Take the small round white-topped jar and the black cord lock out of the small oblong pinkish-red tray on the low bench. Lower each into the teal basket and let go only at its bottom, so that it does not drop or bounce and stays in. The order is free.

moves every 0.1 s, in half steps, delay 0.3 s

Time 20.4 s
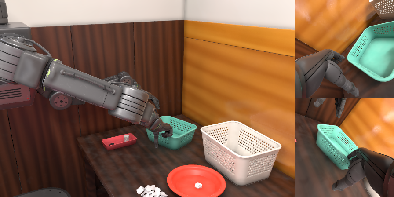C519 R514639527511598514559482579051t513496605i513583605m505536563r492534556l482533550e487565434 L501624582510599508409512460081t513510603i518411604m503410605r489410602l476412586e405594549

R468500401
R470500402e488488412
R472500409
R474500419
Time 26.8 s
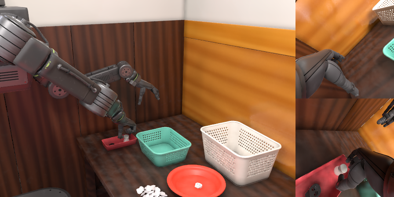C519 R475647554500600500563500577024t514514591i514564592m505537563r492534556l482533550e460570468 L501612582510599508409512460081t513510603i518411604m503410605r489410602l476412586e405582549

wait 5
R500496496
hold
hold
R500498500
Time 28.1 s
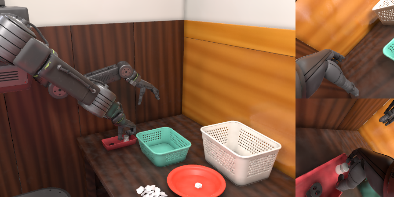C519 R475648554500600500563500577024t514514591i514564592m505537563r492534556l482533550e460570468 L501612582510599508409512460081t513510603i518411604m503410605r489410602l476412586e405582549

Ri501495500
Ri501495500
Rt500502500i500495500
Rt500503500i500495500
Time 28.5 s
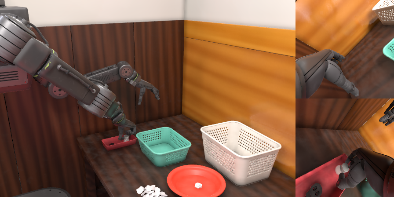C519 R475648554500600500563500577017t514519591i514559592m505537563r492534556l482533550e460570468 L501612582510599508409512460081t513510603i518411604m503410605r489410602l476412586e405582549

Rt501504500i501495500
Rt500500499i500499499
Rt500502498i500497498m500500499r500500499l501500499
R499498497t500504498i501495497m500500497r500500497l501500498
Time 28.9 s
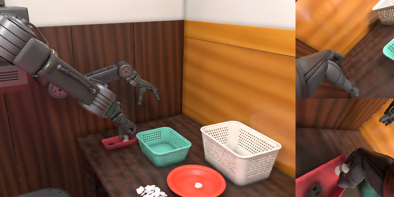C519 R475648554500600500563500577012t514521591i514554592m505536563r492534556l482533550e460570468 L501612582510599508409512460081t513510603i518411604m503410605r489410602l476412586e405582549

R499486497
R499470497t500505499i501494498m500500497r500500497l501500498
R503448497m500500497l501500498
R511430494r500500498
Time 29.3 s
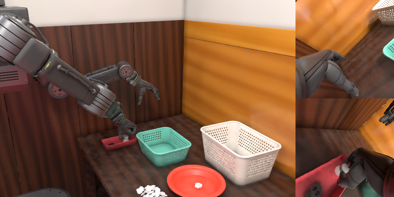C519 R475648554500600500563500577011t514522590i515554591m505536561r492534554l482533549e460570468 L501612582510599508409512460081t513510603i518411604m503410605r489410602l476412586e405582549

R529416484500502500500m500500497r500500498l500500498
R547408477500504500500e562462462
R567414466500506500500m500500497r500500498l500500498e564458458
R585424460500508500500
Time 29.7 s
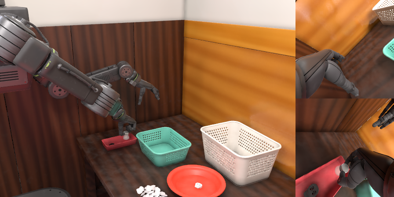C519 R476640554500600500563500577010t514522591i515554592m505537557r492534552l483533547e466567464 L501612582510599508409512460081t513510603i518411604m503410605r489410602l476412586e405582549

R597440452500510500500m500501498r500501498l500501498
R602452450500510500500
R602470450500510500500
R597486452500510500500
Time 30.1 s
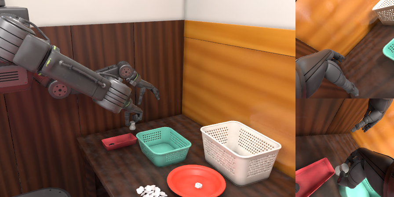C519 R487626549500600500566500575010t514522591i515554592m505537554r492533549l482533545e476561457 L501612582510599508409512460081t513510603i518411604m503410605r489410602l476412586e405582549

R575510463500508500500m500500499r500501499l500501499
R550526474500508500500
R526528485
hold
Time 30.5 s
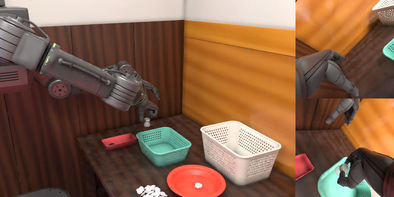C519 R503622541500600500570500571011t514522591i515554592m505538553r492534548l482534544e481558451 L501612582510599508409512460081t513510603i518411604m503410605r489410602l476412586e405582549

Rr499501499
hold
hold
hold
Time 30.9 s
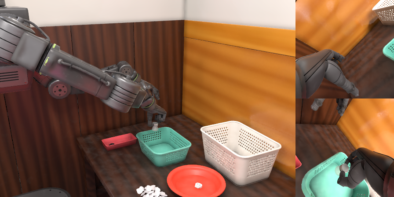C519 R509626539500600500572500569011t514522591i515554592m505538552r492535547l482535543e480559451 L501612582510599508409512460081t513510603i518411604m503410605r489410602l476412586e405582549

hold
R497498501
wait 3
R499526497e493506512
R499556497e481516520
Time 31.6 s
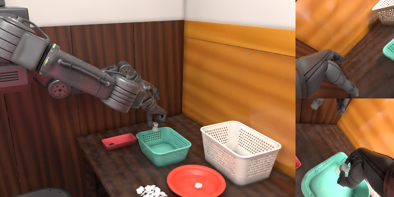C519 R508626539500600500572500569011t514522591i515554592m505538552r491536547l482535543e480559451 L501612582510599508409512460081t513510603i518411604m503410605r489410602l476412586e405582549

R497584497
R499594497
R498586499
R499574497
R497550497
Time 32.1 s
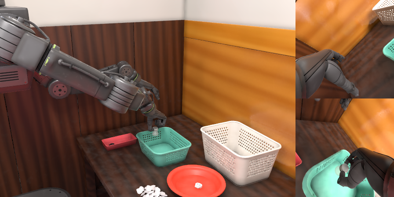C519 R508635539500600500572501569011t514522591i515554592m505538552r491536547l482535543e476563455 L501612582510599508409512460081t513510603i518411604m503410605r489410602l476412586e405582549

R499532497
hold
hold
hold
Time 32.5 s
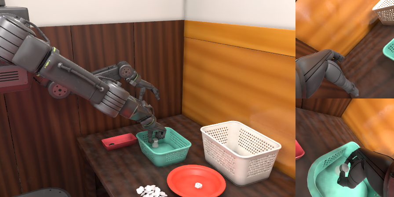C519 R508647538500600500572500569011t514522591i515554592m505538552r491536547l482535543e470567460 L501612582510599508409512460081t513510603i518411604m503410605r489410602l476412586e405582549

hold
hold
hold
R498498499t500502499i500497499
R498496499t501500500i500499500
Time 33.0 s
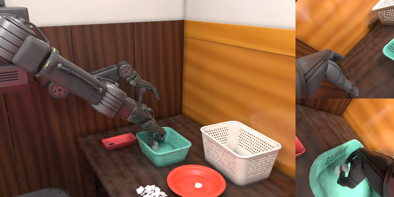C519 R508648539500600500572500569011t514523591i515554592m505538552r491536547l482535543e469567461 L501612582510599508409512460081t513510603i518411604m503410605r489410602l476412586e405582549

Rt500499500i500501500
Rt500498500i500501500
Rt499497500i500502499
Rt499497500i500503499
Rt499492500i499509499m500499504r500499503l500499503
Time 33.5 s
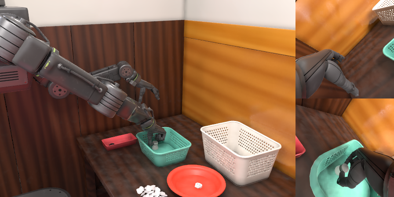C519 R508648539500600500572500569013t514521591i514555592m505538552r491536547l482535543e470567461 L501612582510599508409512460081t513510603i518411604m503410605r489410602l476412586e405582549

Rt499495500m500500505
Rt500497499i499505500m500500506r500499506l500499505
Rt500500499m500500505r500499504
R499484497t499495500i499505500m500500504r500500503
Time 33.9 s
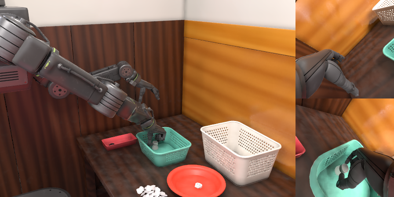C519 R508648539500600500572500569023t513514591i514563591m505537556r491535549l482534545e470567461 L501612582510599508409512460081t513510603i518411604m503410605r489410602l476412586e405582549

R498462499t499490506i499511507m500500503r500500502l500500501
R494430499t499487511i499515513l501500501
R483406499t499487512i500513512e548468455
R462396501t502493508r500500501e546466454
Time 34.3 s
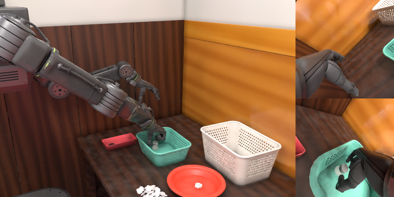C519 R508646539500600500572500569031t513509592i513570594m505537561r491534554l481534548e471566459 L501612582510599508409512460081t513510603i518411604m503410605r489410602l476412586e405582549

R437402504498504499500t501496503l500499501e534472467
R411424505496508498500i500499500r500499501e514490482
R390452507494512498500e495506502
R380480511494514498500e478520521
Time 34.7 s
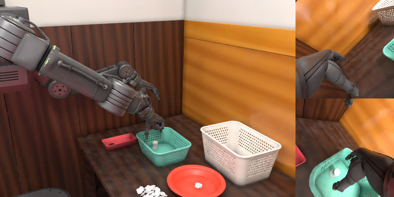C519 R504631539501600500573500569050t513497605i512583605m505537562r491534555l482533549e478561452 L501612582510599508409512460081t513510603i518411604m503410605r489410602l476412586e405582549

R374506513494516498500e463530536
R377528517493518497500
R382544521493518495500
R397556527493516495500
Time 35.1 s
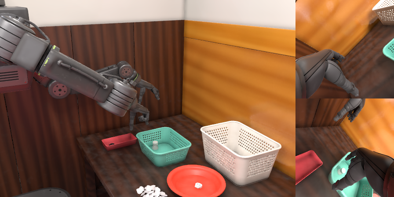C519 R486625540502600497578500563051t513496605i512582605m505537562r491533556l482533550e476564453 L501612582510599508409512460081t513510603i518411604m503410605r489410602l476412586e405582549

R415564531495516496500
R437562534495514496500
R458554532495514496500
R474538524
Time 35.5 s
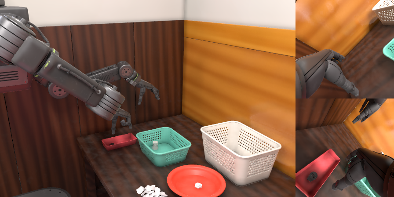C519 R468634544504600493583500555051t513496605i512582605m505537562r491533556l482533550e465570462 L501612582510599508409512460081t513510603i518411604m503410605r489410602l476412586e405582549

R487520514
hold
hold
hold
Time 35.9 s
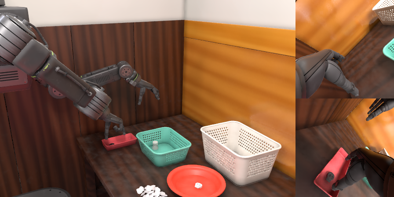C519 R463641548505599490587500550051t513496605i512582605m505537562r491533556l482533550e455573470 L501612583510599508409512460081t513510603i518411604m503410605r489410602l476412586e405582549

hold
R501514498
R501530498
R499540497
R499538497
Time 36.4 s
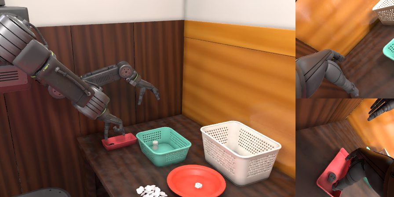C519 R463642549505599491587500550051t513496605i512582605m505537562r491533556l482533550e454573470 L501612582510599508409512460081t513510603i518411604m503410605r489410602l476412586e405582549

R499530497
R502520501
R509510504
R516504509
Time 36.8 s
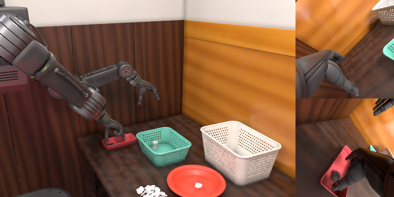C519 R463648549505599490587500550051t513496605i512582605m505537562r491533556l482533550e451574472 L501612582510599508409512460081t513510603i518411604m503410605r489410602l476412586e405582549

R523498512
R523498512
R518498508
hold
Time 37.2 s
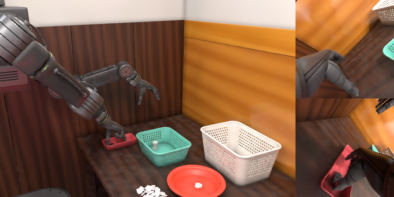C519 R465650550505599490587500550051t513496605i512582605m505537562r491533556l482533550e449573474 L501612582510599508409512460081t513510603i518411604m503410605r489410602l476412586e405582549

hold
hold
hold
hold
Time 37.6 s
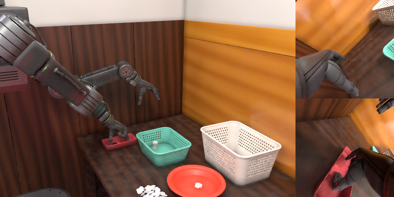C519 R467650551505599490587500550051t513496605i512582605m505537562r491533556l482533550e449572475 L501612582510599508409512460081t513510603i518411604m503410605r489410602l476412586e405582549

R495498496t499503498i500494495
R492500492t499504496
R489504491t499505494i500496494
R491506492t500504494i500497494
R491508492t500505494i500496494
R491508492t500505493i500496494
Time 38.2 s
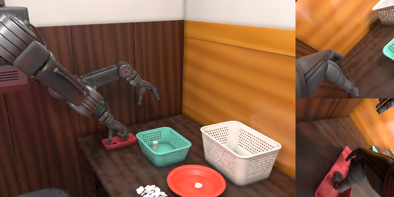C519 R466650551505599491587500550043t512501601i512576600m505537562r491533556l482533550e449573474 L501612582510599508409512460081t513510603i518411604m503410605r489410602l476412586e405582549

R491510492t500505494i500496496
R491510492t500504496i500496498
R492508492t501505498i501496499
R492506492t501504499i501496499
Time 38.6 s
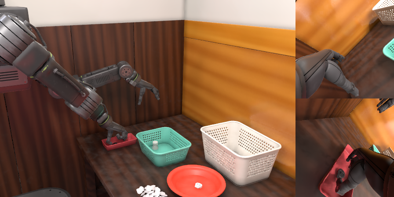C519 R465652550505599491587500550033t512508593i512570593m505537562r491533556l482533550e448574474 L501612582510599508409512460081t513510603i518411604m503410605r489410602l476412586e405582549

R492504492i501495499
R492502492t500505500i500495500
R492500492i500495501
R492500494t500504500i500495501
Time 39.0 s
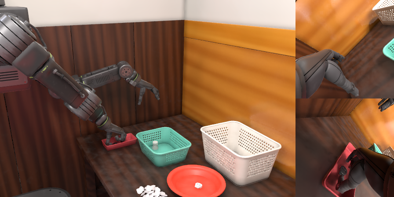C519 R463653549505599491587500550026t513512591i514565591m505537562r491533556l482533550e447575473 L501612582510599508409512460081t513510603i518411604m503410605r489410602l476412586e405582549

R493500495i501495500
R493498495i501494500
Rt501502500i501494500
R497498497t501504500i500495500
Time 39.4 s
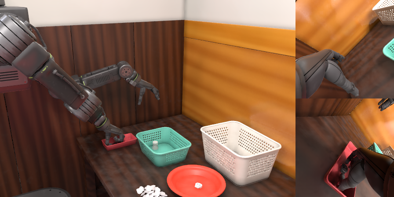C519 R462654548505599491587500550018t513517591i514558592m505537562r491533556l482533550e448575472 L501612582510599508409512460081t513510603i518411604m503410605r489410602l476412586e405582549

Rt501505500i501494500
Rt500501499i500498499
R501492498m500500499r500500498l501500499
R501482498m500500498l501501498
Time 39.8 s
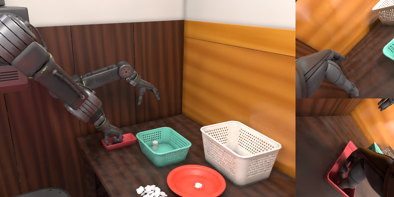C519 R462653547505599491587500550013t514519591i515553593m505537562r491533556l482533550e448575472 L501612582510599508409512460081t513510603i518411604m503410605r489410602l476412586e405582549

R501462498
R503444497m500500498r500501499
R517422492500498500500e557484474
R534408486500496500500e571476467
